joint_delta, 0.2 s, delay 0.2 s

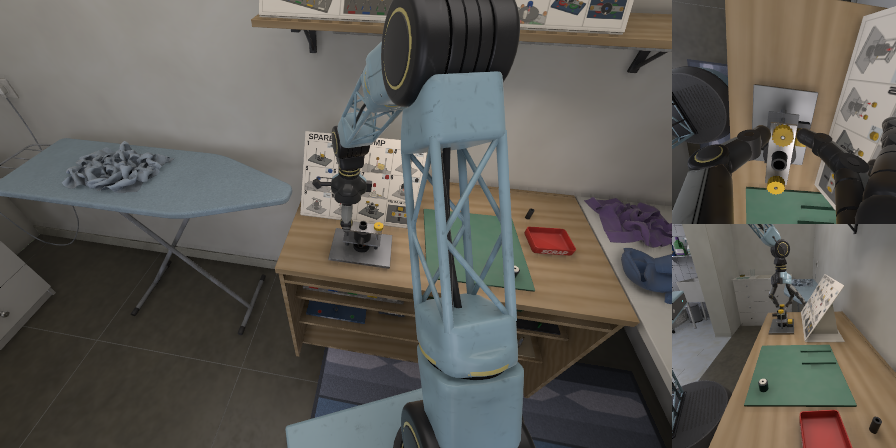R joints 5 33 4 105 -3 42 20, 708 -24 931, 0 0 -100, 94 -34 0, 34, tips 0 -30 176, 30 123 158, 0 28 178, -30 123 158. Torso joints 485. Camera 19 184 1638, 68 -17 -71, -24 -97 0

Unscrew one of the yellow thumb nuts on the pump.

R494511490480508509530501t500500500i500501499m500499500r500501499
